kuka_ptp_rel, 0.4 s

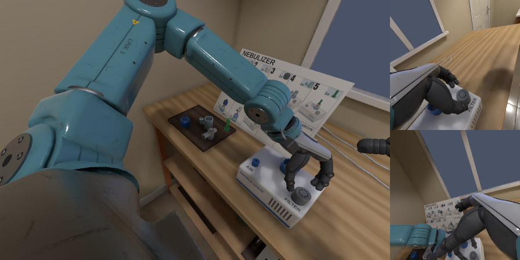R joints 80 25 -49 138 -136 82 -56, 399 46 362, 8 90 -42, 100 -8 4, 96, tips 15 -12 123, 21 106 124, 4 106 125. L joints -53 137 49 122 79 -23 63, 444 79 137, -18 -32 -93, -86 50 0, 49, tips 16 -14 125, 24 -78 126, 7 -79 126. Torso joints 311. Base. Head 53 42. Camera 117 67 493, 44 59 -67, 80 -60 0

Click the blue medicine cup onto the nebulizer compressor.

R: PTP_REL {A1 -0.15, A2 0.14, A3 0.02, A4 0.03, A5 -0.02, A6 -0.14, A7 -0.06}
L: PTP_REL {A1 7.06, A2 -10.01, A3 -4.11, A4 0.27, A5 9.88, A6 -7.75, A7 -23.79}
L: GRIP(50.5)
L: SET_thumb({thumb_x -0.3, thumb_y -1.4, thumb_z 0.1})
